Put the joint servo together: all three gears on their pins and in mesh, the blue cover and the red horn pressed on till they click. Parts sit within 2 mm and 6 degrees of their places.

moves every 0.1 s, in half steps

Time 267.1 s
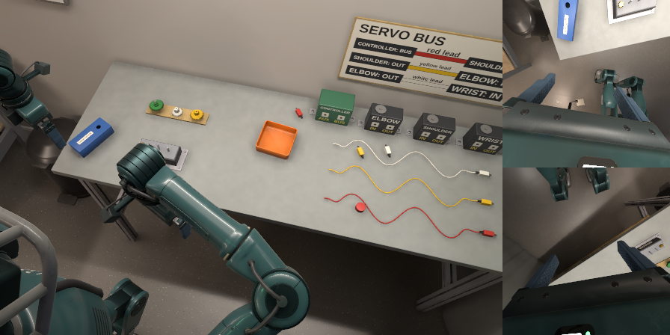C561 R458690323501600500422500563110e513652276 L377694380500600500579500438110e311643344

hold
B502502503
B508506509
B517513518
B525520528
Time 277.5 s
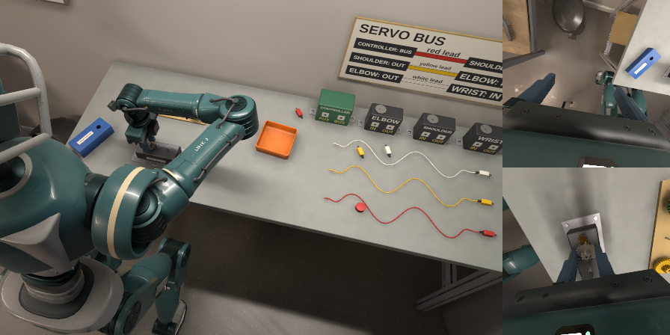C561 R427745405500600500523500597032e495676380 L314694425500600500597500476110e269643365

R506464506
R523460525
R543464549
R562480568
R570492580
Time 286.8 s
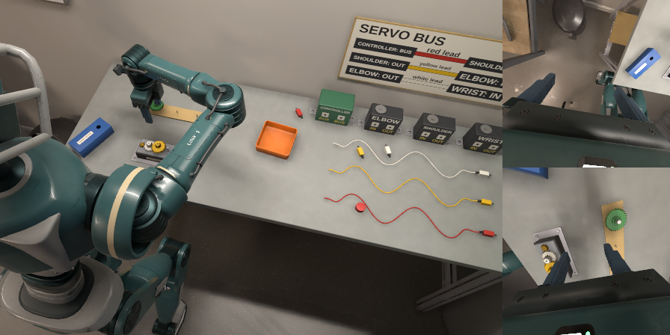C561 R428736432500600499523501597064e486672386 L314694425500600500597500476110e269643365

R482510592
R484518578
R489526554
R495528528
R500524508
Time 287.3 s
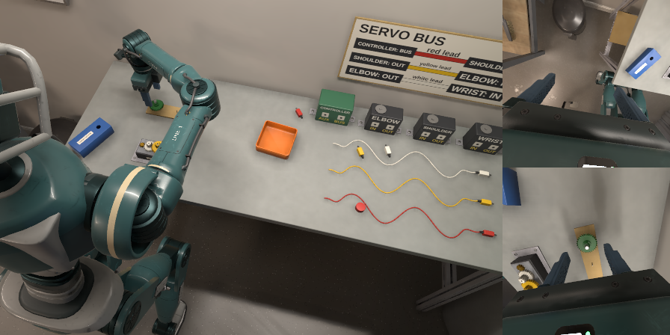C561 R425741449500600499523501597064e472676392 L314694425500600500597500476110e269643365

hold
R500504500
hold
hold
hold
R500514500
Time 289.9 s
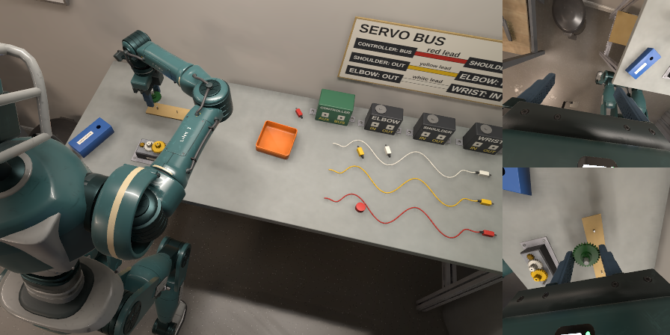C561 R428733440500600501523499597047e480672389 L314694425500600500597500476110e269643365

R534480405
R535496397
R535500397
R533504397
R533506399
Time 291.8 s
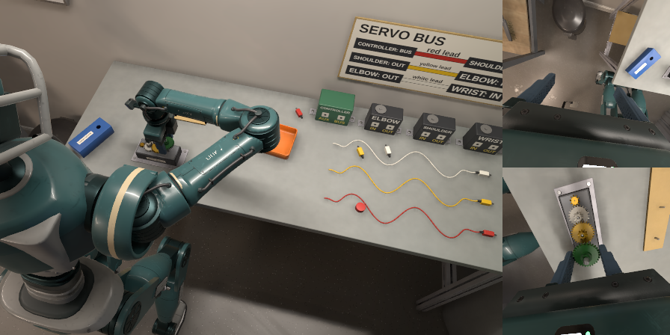C561 R441739401500600500523500597047e507672369 L314694425500600500597500476110e269643365

R500512500
R500512500
R500510500
R500510500
R500512500
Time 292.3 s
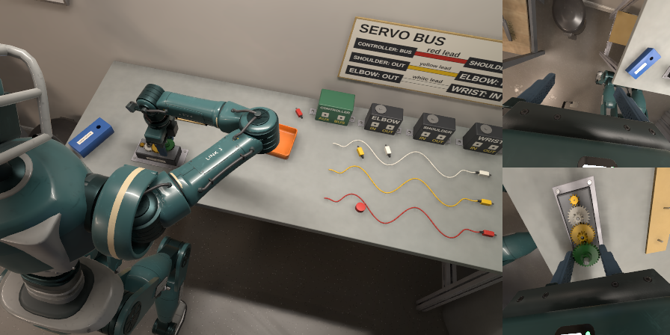C561 R441742401500600500523500597047e507674369 L314694425500600500597500476110e269643365

R500512500
R500510500
R500510500
R500510500
R500508500
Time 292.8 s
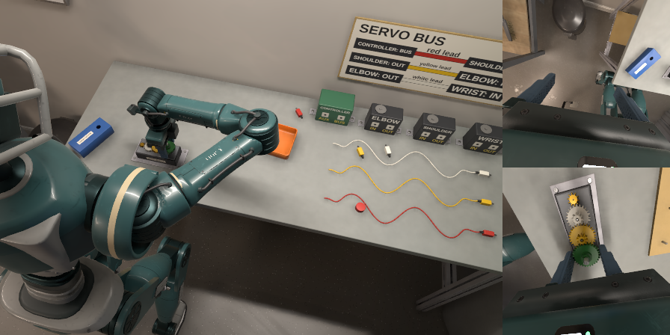C561 R441745401500600500523500597047e507675369 L314694425500600500597500476110e269643365

hold
R500502500
hold
hold
R500502500500500500523
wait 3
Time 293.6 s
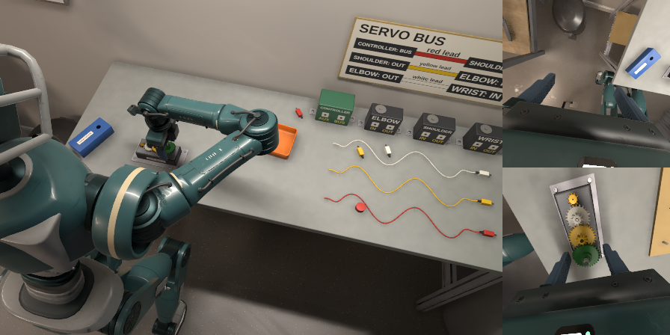C561 R441745401500600500523500597064e507675369 L314694425500600500597500476110e269643365

hold
hold
R500490500
R500474500
R496456502
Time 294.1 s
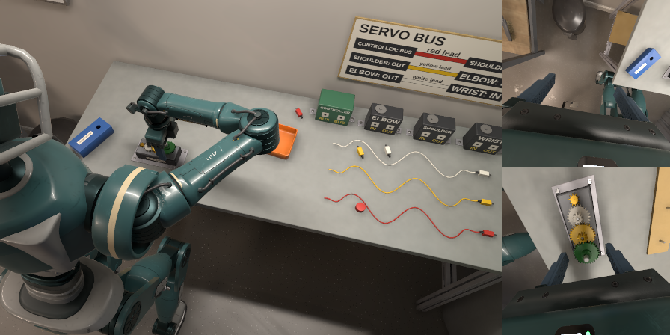C561 R441741401500600500523500597070e507674369 L314694425500600500597500476110e269643365

R488444504e494468506
R464448507500490500500e477468525
R434464516500472500500e453480547
R411482522500456500500e428488564
R401496523498450500500
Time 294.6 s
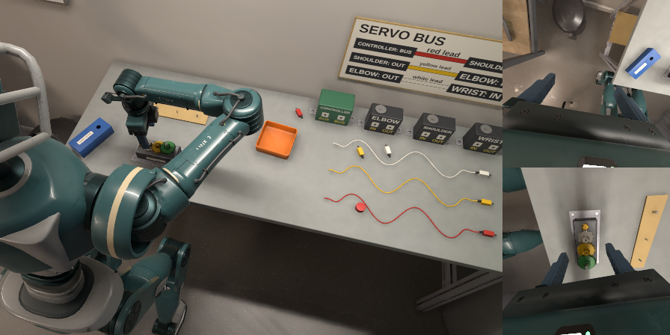C561 R426732405500600500500500600070e498668378 L314694425500600500597500476110e269642365

R397500523500448500500
R397500525500446502500
R397502525500446502500
R397502525502446500500
R399502525502446500500
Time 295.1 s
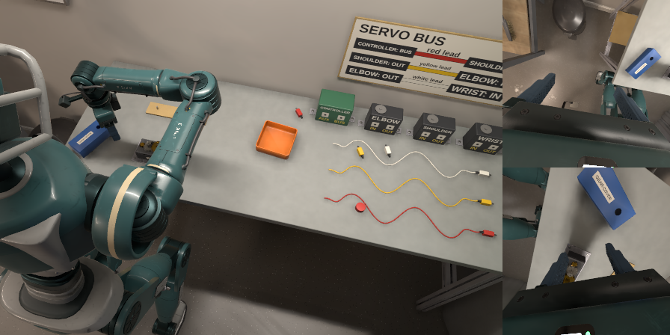C561 R399732412500600500453500588070e473670392 L314694425500600500597500476110e269643365

R399502525502446502500
R405508522500450502500
R412516520502454502500
R438530516502464500500
R468546511502478500500
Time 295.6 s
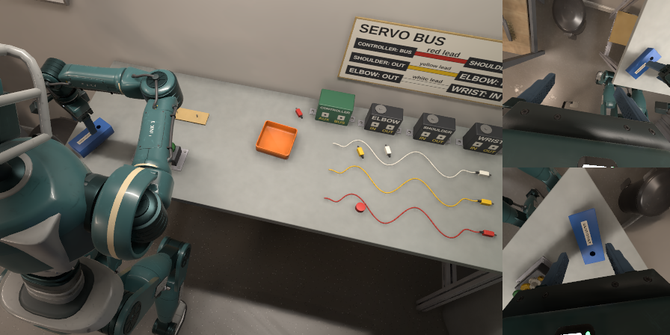C561 R378737417501600500423501563070e450673396 L314694424500600500597500476110e269643365

R490554504500490502500
R498546502
R502528500
R500512502
R500504500
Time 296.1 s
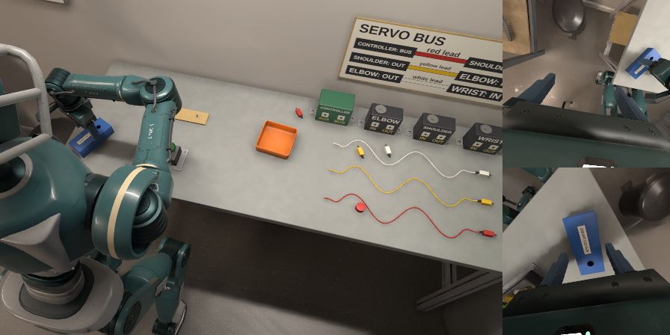C561 R378745417499600500421500561070e448678395 L314694425500600500597500476110e269643365

R500502500
hold
hold
R500518500
R500536502
R500542502
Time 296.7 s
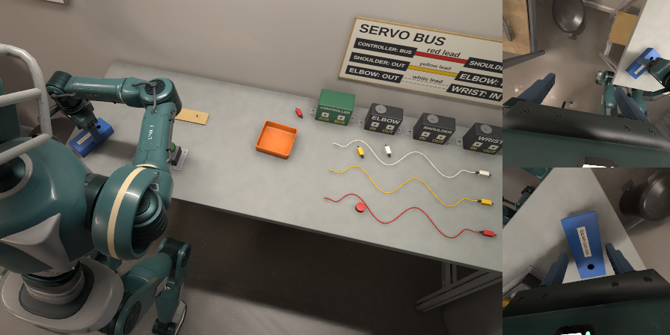C561 R378749417500600499421500562070e448680395 L314694425500600500597500476110e269643365

R500534502502502498500
R500520500
R498506500500500500500
hold
R500500500
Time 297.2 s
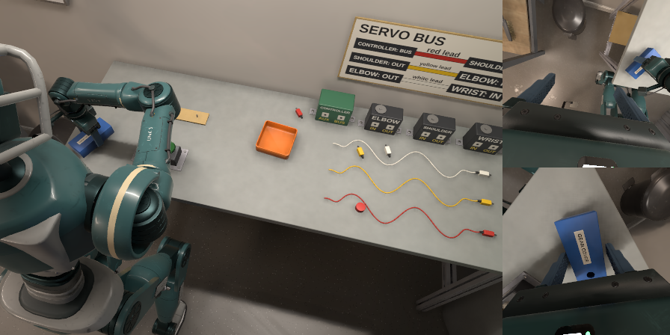C561 R378754417500600500421500562070e447683395 L314694425500600500597500476110e269643365

R500500500500500500460
R500500500500500500460
R500500500500500500460
R500500500500500500460
R500500500500500500490
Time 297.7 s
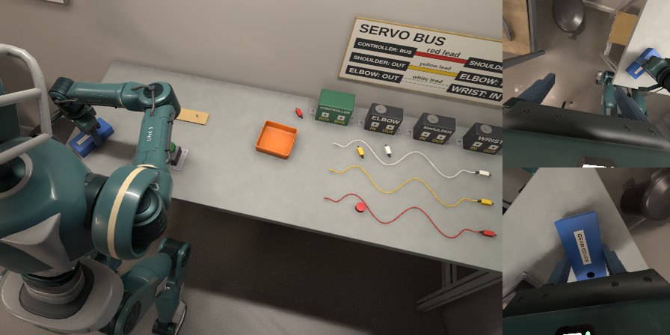C561 R378754417500600500421500562055e447683395 L314694425500600500597500476110e269643365

R500500500500500500490
R500498500500500500490
R500484500
R502466500
R504442500
R510424498500502500500
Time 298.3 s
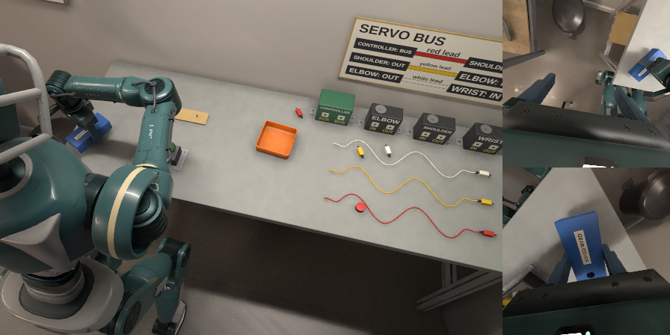C561 R378745417500600500422500562055e448679395 L314694425500600500597500476110e269643365

R526416493500512500500
R548422487500526500500
R574444482498546500500
R589470478498562500500
R599488475498572498500
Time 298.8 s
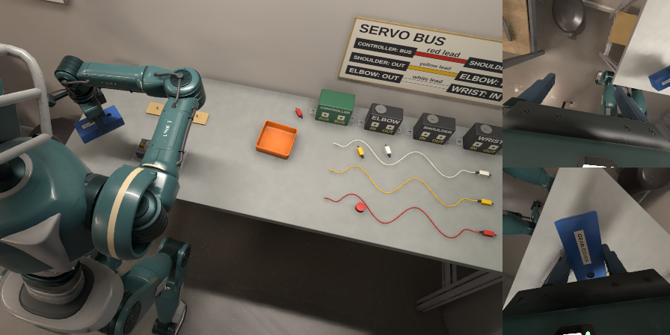C561 R395730413499600500449499586055e464669394 L314694425500600500597500476110e269643365

R601496475498574498500
R601500475498574500500
R603502475500574500500
R603502475500570498500
R599504475498562498500
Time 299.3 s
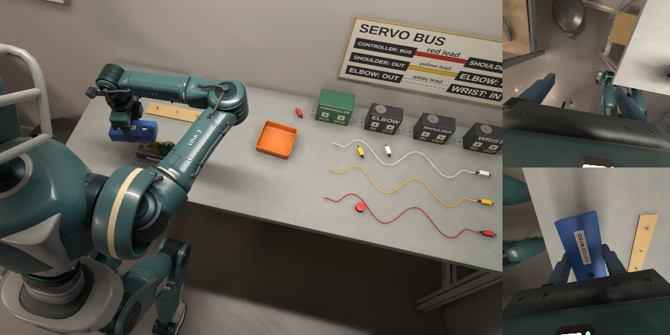C561 R421730406500600501512499599055e490668384 L314694425500600500597500476110e269643365

R585512478498538500500e569500450
R568522482498516500500e555502457
R538526491
R514526498
R500516500
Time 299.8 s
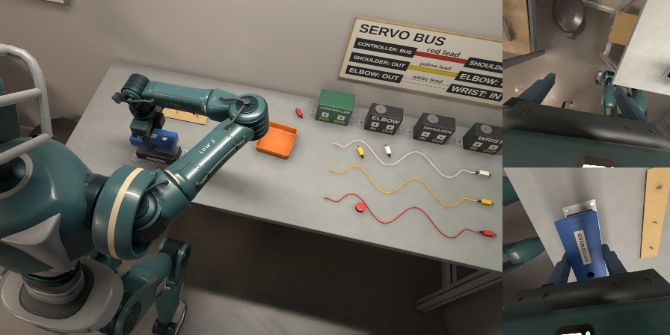C561 R433735403500600500524500597055e501670375 L314694425500600500597500476110e269643365

R498508500
hold
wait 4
R500502500
R500506502502500498500
R500510500
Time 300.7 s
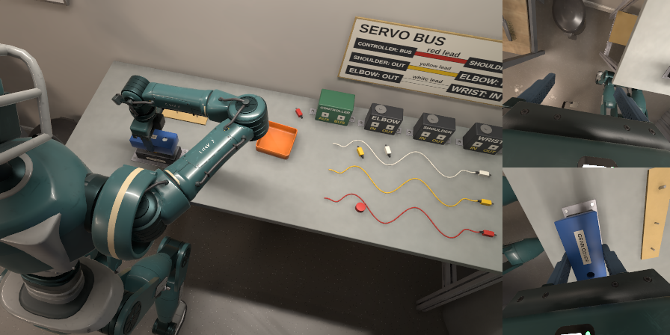C561 R433737403500600500524500597055e501670375 L314694425500600500597500476110e269643365

R500510500
R500510500
R500512500
R500512500
R500512500
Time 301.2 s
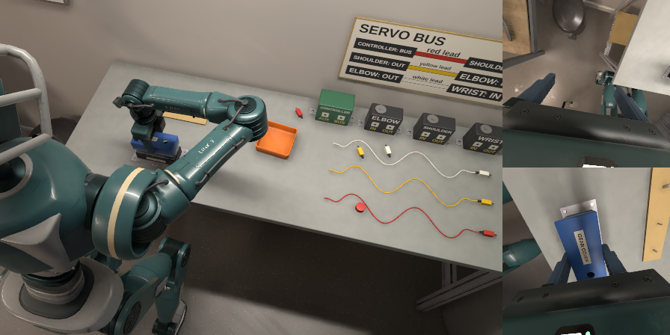C561 R433739403501600501524499597055e501672376 L314694425500600500597500476110e269643365

R500510500
R500510500
R500510500
R500510500
R500510500
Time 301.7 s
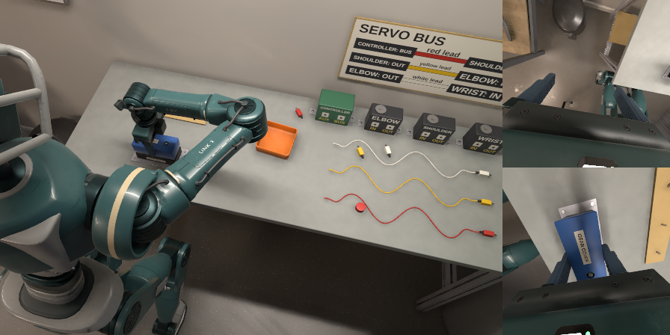C561 R433742403501600501524499597055e500673376 L314694425500600500597500476110e269643365

R498510500
R498508500
R502504500
R504504500
R506504498
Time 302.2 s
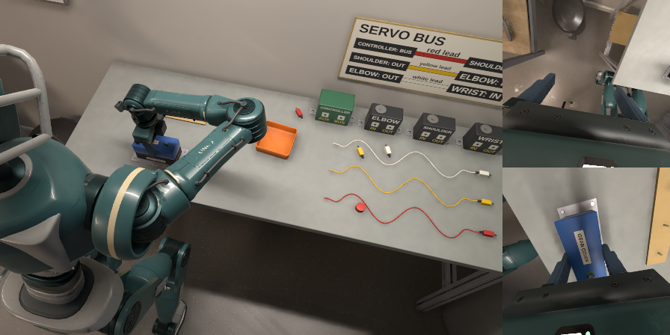C561 R433744403501600501524499597055e500674376 L314694424500600500597500476110e269643365

R504506498
R502508500
R500510500
R500514500
R500518500
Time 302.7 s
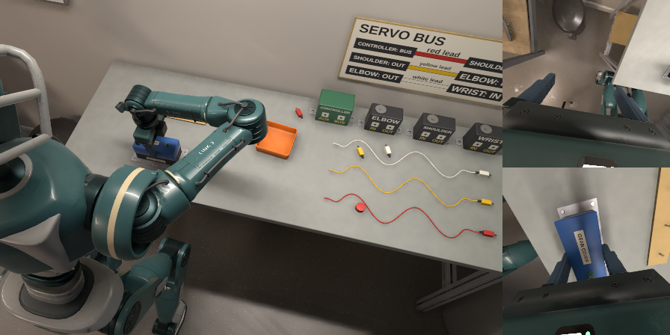C561 R433744403501600501524499597055e500675376 L314694424500600500597500476110e269643365

R500522500
R500522500
R502518500
R502514500
R500508500
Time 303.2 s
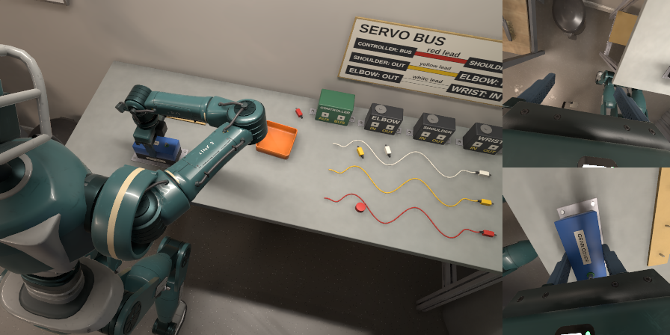C561 R433745403500600500524499597055e500675376 L314694424500600500597500476110e269643365

R500504500
R500500500
R500496500
hold
hold
R500500500500500500500
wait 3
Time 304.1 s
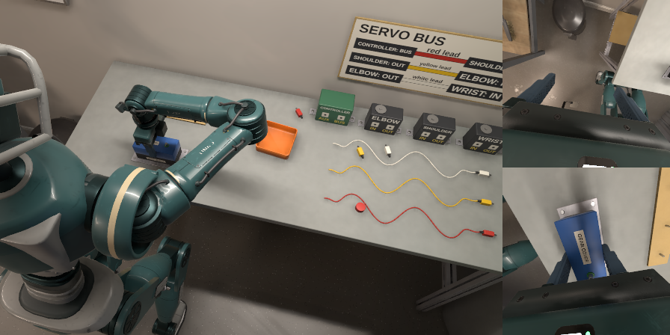C561 R433745403500600500524500597055e500675376 L314694425500600500597500476110e269643365

R500500500500500500512
hold
hold
hold
R500496500
R500476500
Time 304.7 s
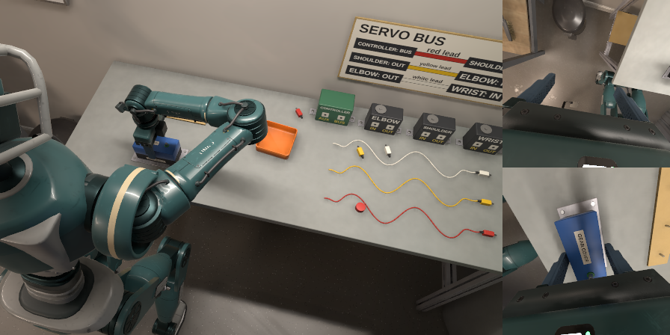C561 R433744403500600500524500597067e500675376 L314694425500600500597500476110e269643365

R504456498
R518446494
R536448489
R566464482500502500500
R591480476500506500500
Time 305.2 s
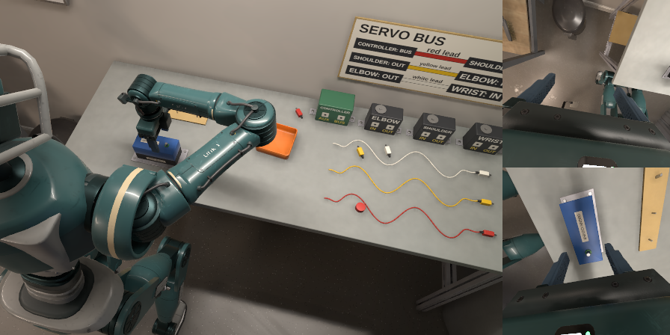C561 R440732401500600501524499597067e507669369 L314694425500600500597500476110e269643365

R605494471500518500500
R607500471500530498500
R607502471500542498500
R605500471500548500500e541500397
R605500471500552500500e533502397
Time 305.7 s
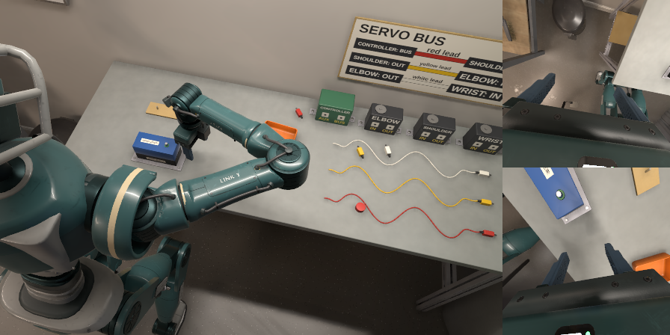C561 R468732393500600501551499586067e523670342 L314694425500600500597500476110e269643365

R607500471500552500500e523506399
R609502471500552498500e518508402
R605502469498552500500
R607500471500552500500
R607500471500552500500
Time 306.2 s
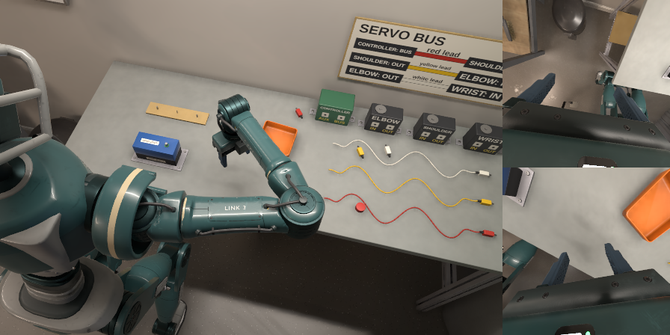C561 R495732385500600501585499553067e527672317 L314694425500600500597500476110e269643365

R609502471500552498500
R607502471498552498500
R607500471500552500500
R605500471500552500500
R605502469500552500500
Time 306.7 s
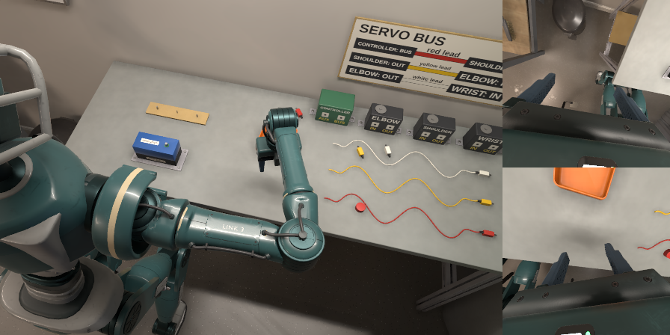C561 R523732377500600500600500508067e525673302 L314694425500600500597500476110e269643365

R607502471500552498500
R607500471500550498500
R609500471500552500500
R607500471500552500500
R605500471500552498500
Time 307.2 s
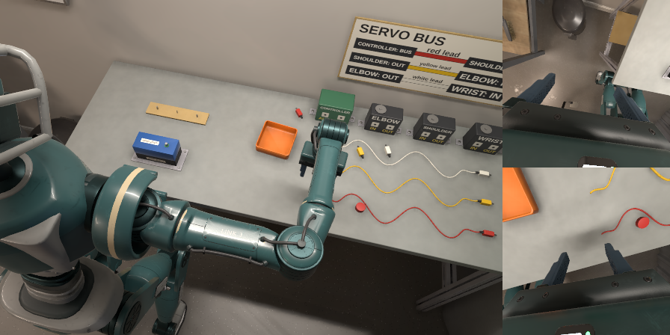C561 R552732369500600500592500462067e524673299 L314694425500600500597500476110e269643365

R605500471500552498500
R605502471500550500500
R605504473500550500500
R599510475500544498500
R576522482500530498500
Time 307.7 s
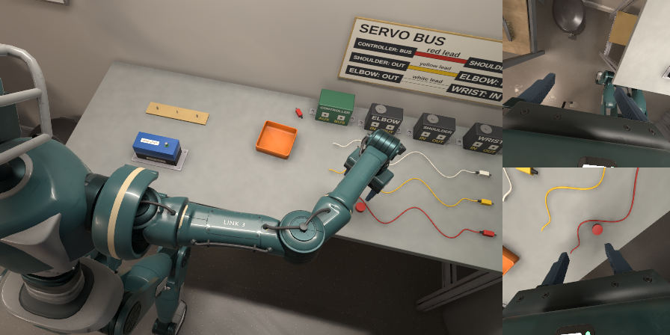C561 R579733361500600500566500425067e526673308 L314694425500600500597500476110e269643365

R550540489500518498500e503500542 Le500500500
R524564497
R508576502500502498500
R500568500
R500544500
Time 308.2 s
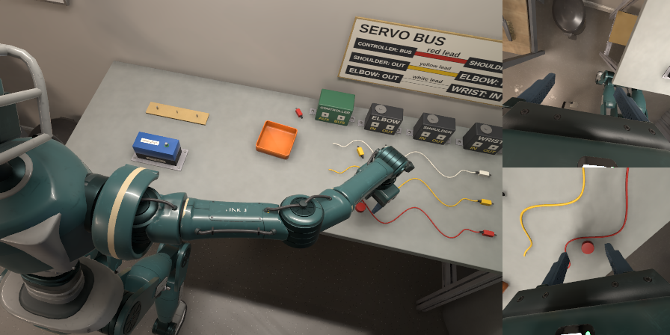C561 R585748359500600500560500420067e526676316 L314694425500600500597500476110e269643365

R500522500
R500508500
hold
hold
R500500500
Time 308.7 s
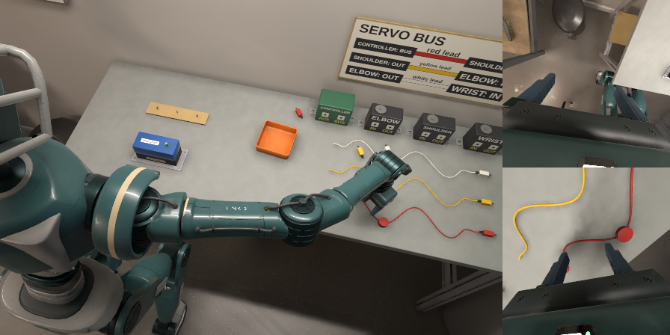C561 R585751359500600500560500420067e526676317 L314694425500600500597500476110e269643365

hold
hold
B500499500
B497494500
B492486500
B486478500
